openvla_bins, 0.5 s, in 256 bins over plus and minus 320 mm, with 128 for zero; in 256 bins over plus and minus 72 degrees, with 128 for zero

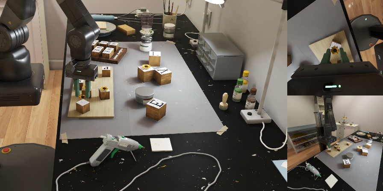R -231 -6 1362, -5 87 50, -97 -15 16, 30. Base. Camera 764, 5 -87 -49

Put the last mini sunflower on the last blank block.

127 134 133 128 128 128 69 128 128 128
